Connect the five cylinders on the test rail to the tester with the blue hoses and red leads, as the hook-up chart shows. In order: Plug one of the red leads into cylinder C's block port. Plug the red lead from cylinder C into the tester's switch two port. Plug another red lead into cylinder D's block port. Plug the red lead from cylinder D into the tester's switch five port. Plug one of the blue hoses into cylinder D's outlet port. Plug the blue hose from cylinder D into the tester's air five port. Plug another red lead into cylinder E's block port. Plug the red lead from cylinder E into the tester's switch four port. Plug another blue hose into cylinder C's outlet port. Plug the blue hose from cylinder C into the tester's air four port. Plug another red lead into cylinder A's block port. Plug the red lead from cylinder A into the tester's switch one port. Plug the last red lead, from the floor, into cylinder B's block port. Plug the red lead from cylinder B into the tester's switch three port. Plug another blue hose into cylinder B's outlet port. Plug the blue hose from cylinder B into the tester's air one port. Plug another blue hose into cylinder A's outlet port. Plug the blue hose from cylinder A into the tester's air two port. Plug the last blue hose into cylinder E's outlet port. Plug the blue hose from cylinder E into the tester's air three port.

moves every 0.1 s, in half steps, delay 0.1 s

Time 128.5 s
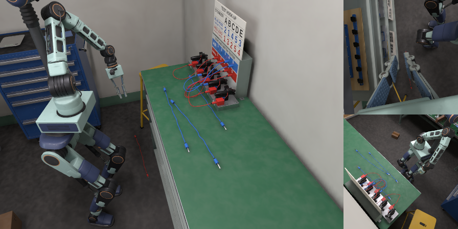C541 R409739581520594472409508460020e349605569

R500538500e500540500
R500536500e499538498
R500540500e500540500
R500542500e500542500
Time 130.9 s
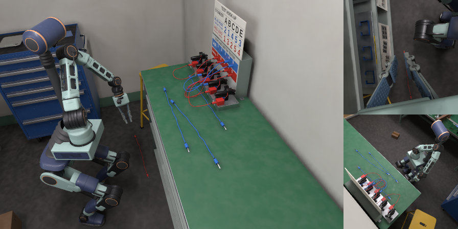C541 R409792581520594472409508460020e349659569

R500540500e500540500
R500540500e500540500
R500540500e500538500
R500542500e500540500
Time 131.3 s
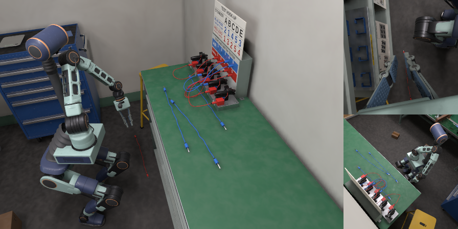C541 R409801581520594472409508460020e349668569

R500536500e499538498
R500530500e499534494
R500526500e498530492
R500518500e500520496
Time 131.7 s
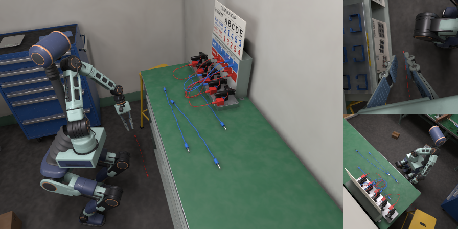C541 R409808581520594472409508460020e348676568

R500510500e500512500
R500506500
hold
hold
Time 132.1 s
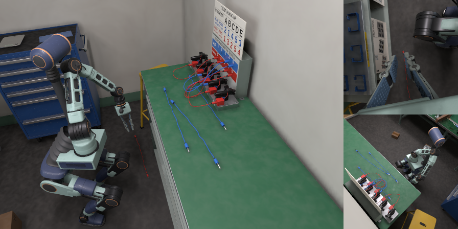C541 R409810581520594472409508460020e348677568

R504522500
R509546499501500502500
R511574498
R515594498504502502500
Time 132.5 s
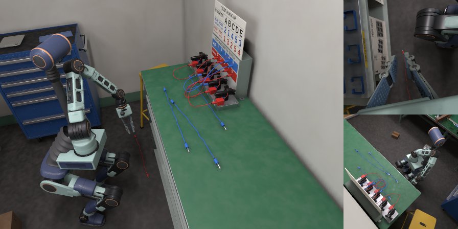C541 R411819580519594472409507460020e352683574

R518608499504502502500
R519612500504500502500
R516618500504500502500
R517614501505500504500
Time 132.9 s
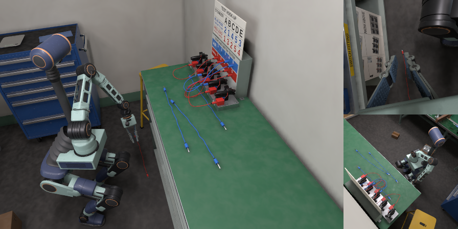C541 R414841580518595473408506461020e360695585

R519616500505500504500
R518616499505502504500
R518614499
R519614500505500501500
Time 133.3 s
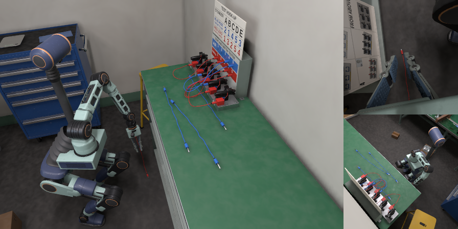C541 R419869580515596475408504462020e377721595

R518616499507500503500
R518614499
R517616501504502502500
R514616501504502502500
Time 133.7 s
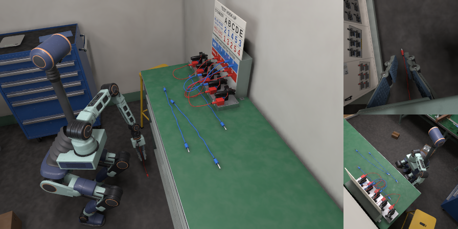C541 R423895580512596477407503462020e387744595

R513618499504500502500
R510612501
R505608501
R504598500
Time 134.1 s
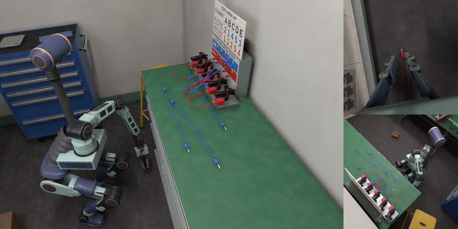C541 R425921580511597477407502463020e389770591

R503572501
R501546502
R501522502
hold
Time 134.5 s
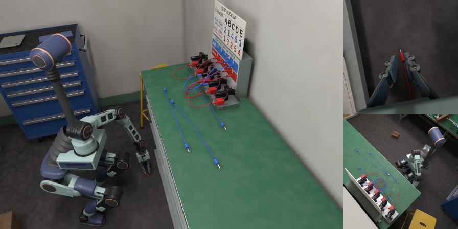C541 R425932580511597478407502462020e388782587

hold
hold
Re512494497
hold
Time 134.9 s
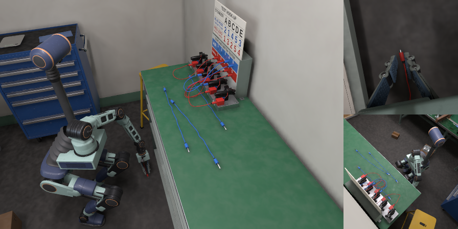C541 R425932580511597478407502462020e388782587

Re519494496
hold
Re521494492
R498500501
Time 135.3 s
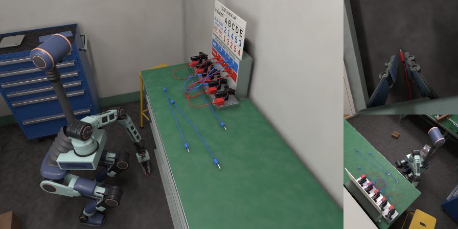C541 R425932580512597478407503462020e392781586

R499506503e519502489
R497526502501500502500e511522484
R499540503e501540478
R499540503
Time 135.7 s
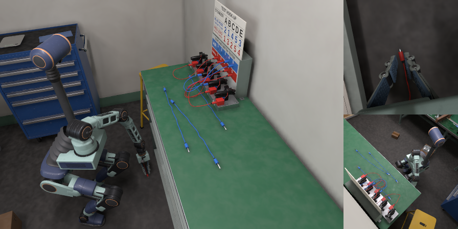C541 R425937580511597478407502462020e394785583

R499530503502500499500
hold
R500504500
hold
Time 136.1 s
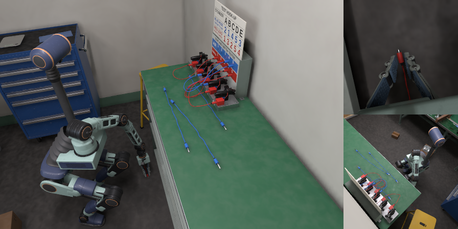C541 R425941581511597479407503462020e393790580

R500500500500500500480
hold
hold
hold
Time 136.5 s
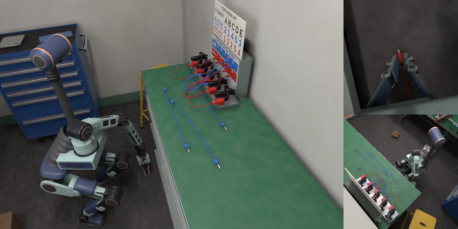C541 R425941581511597479407503462012e393790580

hold
hold
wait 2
R497480499
R497454499
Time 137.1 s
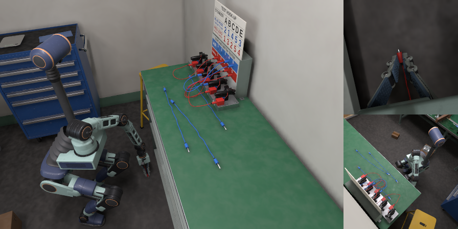C541 R425940581511597479407503462011e394788582

R495428499
R491410496
R492394498498500501500
R492388498498498501500
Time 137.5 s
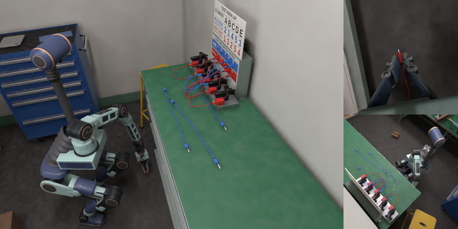C541 R423923580512597480407503462011e395767590

R493382497498494501500
R496376498497492502500
R497374499497490502500
R497372499497490502500
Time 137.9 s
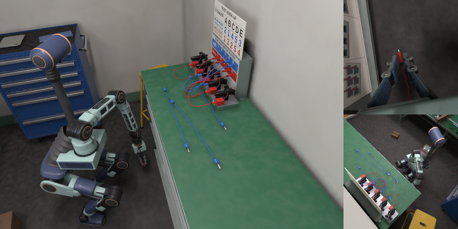C541 R422897580512597481409503458011e393739592

R497376499497492502500
R496374500497492502500e483378475
R496374500496490500500e478382467
R497374499497490499500e473384458
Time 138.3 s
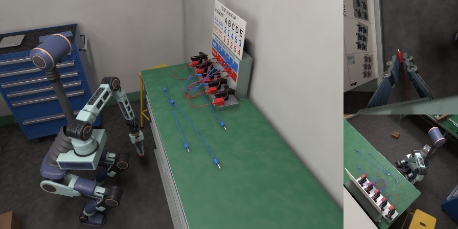C541 R421872580513597481412502452011e391719589

R497372499498490501500e470386450
R497374499497490502500e470392441
R498374501497490502500
R498372501498490501500
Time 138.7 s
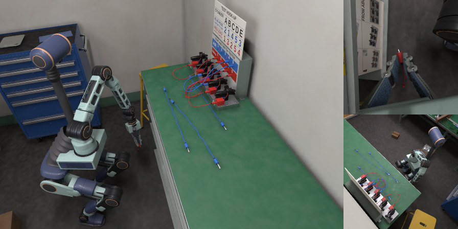C541 R420844580514597482416502446011e384694578

R500380500498492501500
R500398500496494500500
R500424500497494499500
R501450502
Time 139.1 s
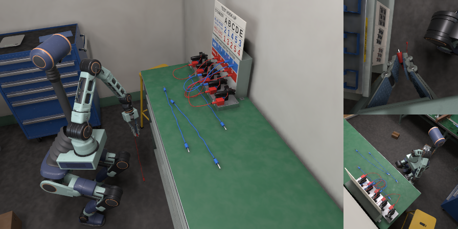C541 R419816580515597482420501440011e375673559

R501476502498498501500
hold
hold
hold
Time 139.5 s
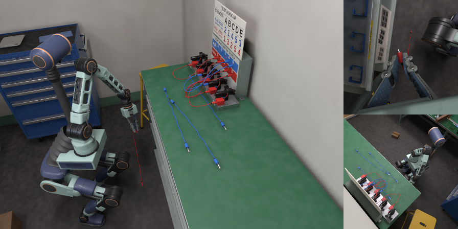C541 R419812580515597482421500439011e374671557

hold
hold
hold
hold
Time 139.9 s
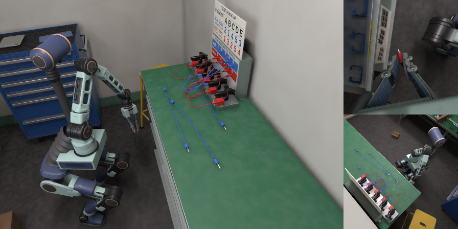C541 R419812580515597482421501439011e374671557

R500496500
R500488500e502488499
R500480500e503480501
R500476500e504474502
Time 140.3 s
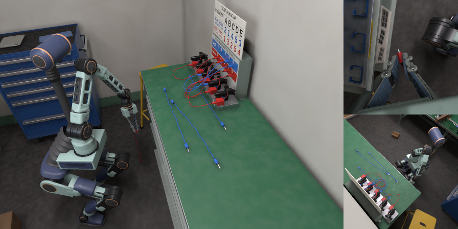C541 R419810580515597481421501439011e374669557

R500472500e501470502
R500464500e500464500
R500458500e499460498
R500452500e498456497
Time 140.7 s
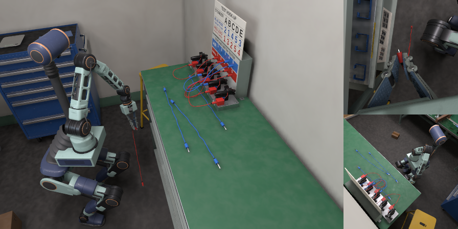C541 R419803580515597482421501439011e374661557

R500448500e498452492
R500452500e500456496
R500458500e500458500
R500458500e500458500
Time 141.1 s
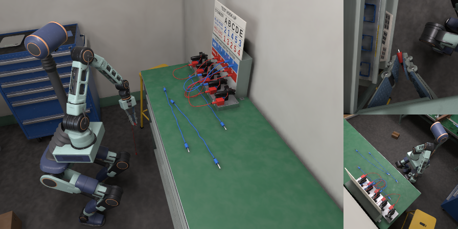C541 R419792580515597482421501439011e374651556

R500458500e500458500
R500458500e500458500
R500462500e501462502
R500460500e500460500
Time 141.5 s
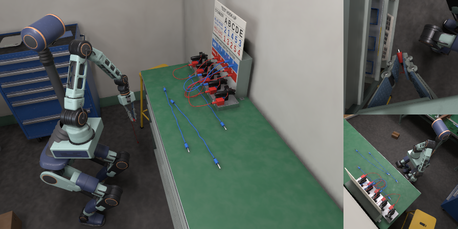C541 R419784580515597482421501439011e374644556

R500462500e501460502
R500458500e500458500
R500460500e500460500
R500460500e500460500
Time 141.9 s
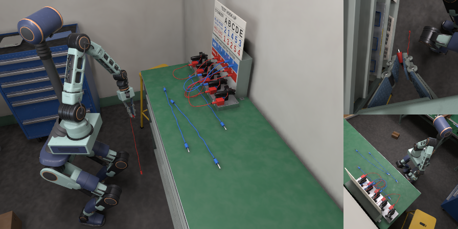C541 R419774580515597482421501439011e374633556

R500458500e500460500
R500458500e500458500
R500462500e501460502
R500458500e500460500
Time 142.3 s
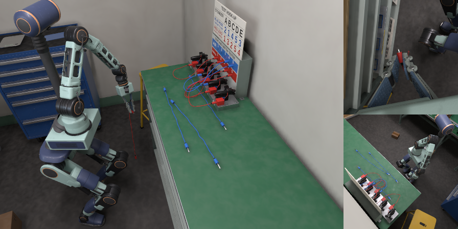C541 R419765580515597482421501439011e374624556

R500458500e499458498
R500460500e500460500
R500462500e501460502
R500460500e501460502
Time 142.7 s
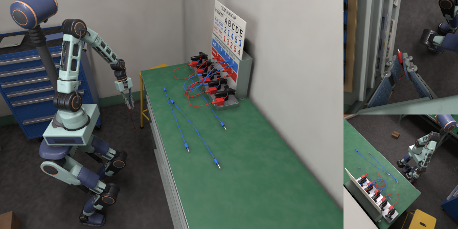C541 R419756580515597482421501439011e374615556

R500458500e500458500
R500458500e500458500
R500458500e500458500
R500458500e500458500
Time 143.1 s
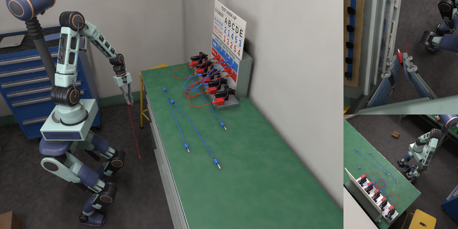C541 R419747580515597482421501439011e374606556

R500458500e501458502
R500456500e500458500
R500458500e500458500
R500460500e500460500
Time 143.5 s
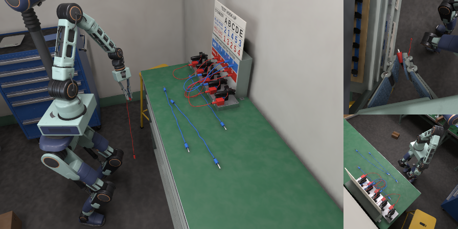C541 R419737580515597482421501439011e374596556

R500462500e501462502
R500458500e500460500
R500458500e500458500
R500458500e500458500
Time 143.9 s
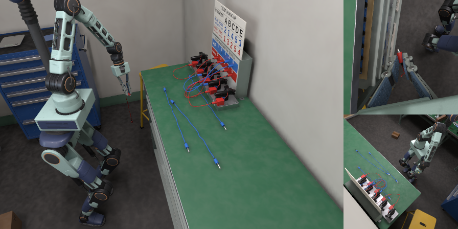C541 R419730580515597482421501439011e374590556

R500460500e500460500
R500462500e501462502
R500462500e501460502
R500462500e502460503
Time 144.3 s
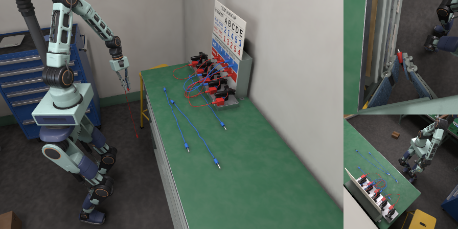C541 R419721580515597482421500439011e374581556

R500466500e502462508
R500474500e501470506
R500480500e501478502
R500486500e500486500
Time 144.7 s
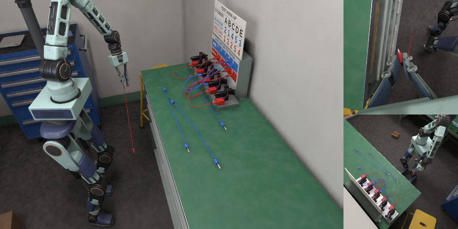C541 R419713580515597481421500439011e375572557

hold
hold
hold
hold
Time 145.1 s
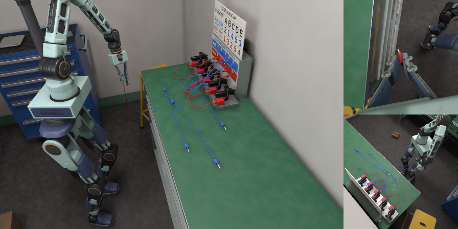C541 R419712580515597481421500439011e375571557

hold
hold
hold
hold
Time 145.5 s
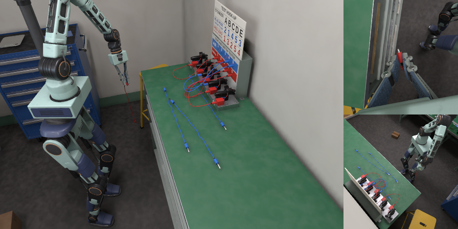C541 R419712580515597482421501439011e375571557

hold
hold
hold
hold
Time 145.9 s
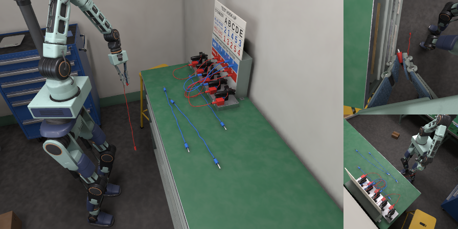C541 R419712580515597482421501439011e375571557

hold
hold
hold
hold
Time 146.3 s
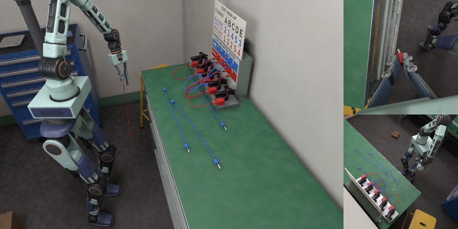C541 R419712580515597482421501439011e375571557

hold
hold
hold
hold
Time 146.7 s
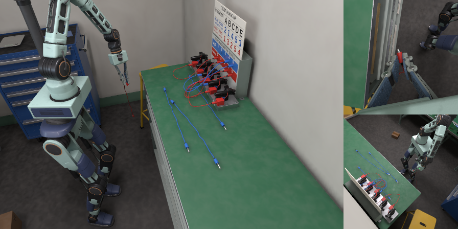C541 R419712580515597482421501439011e375571557

hold
hold
hold
hold
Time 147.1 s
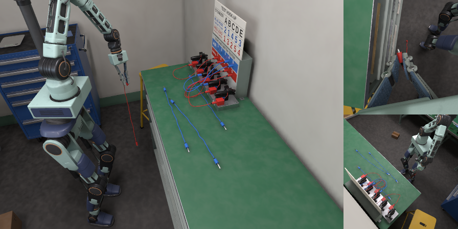C541 R419712580515597482421501439011e375571557

hold
hold
hold
hold
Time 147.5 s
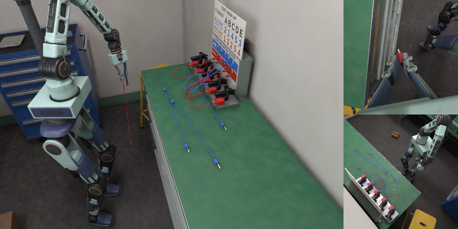C541 R419712580515597482421501439011e375571557

hold
hold
hold
hold
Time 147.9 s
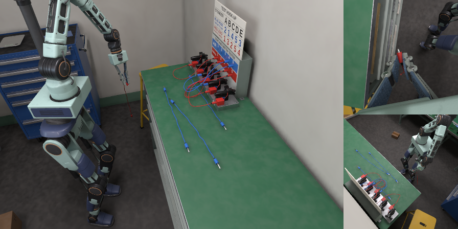C541 R419712580515597482421501439011e375571557

hold
hold
hold
hold
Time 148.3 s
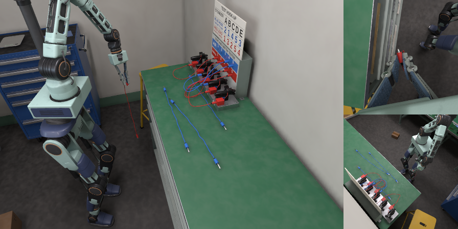C541 R419712580515597482421501439011e375571557

hold
hold
hold
hold
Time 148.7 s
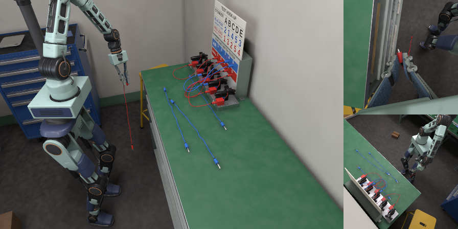C541 R419712580515597482421501439011e375571557

hold
hold
hold
hold
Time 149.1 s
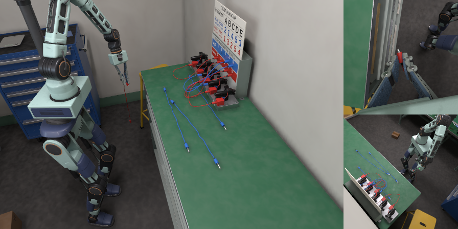C541 R419712580515597482421501439011e375571557

hold
hold
hold
hold
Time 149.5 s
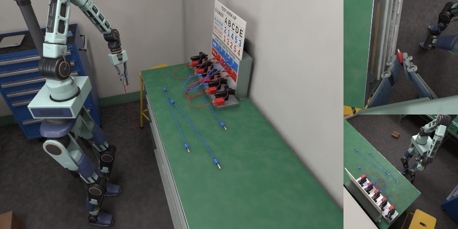C541 R419712580515597482421501439011e375571557

hold
hold
hold
hold
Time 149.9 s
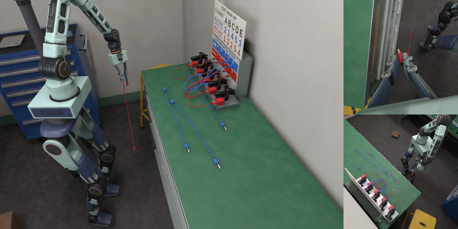C541 R419712580515597482421501439011e375571557

hold
hold
hold
hold
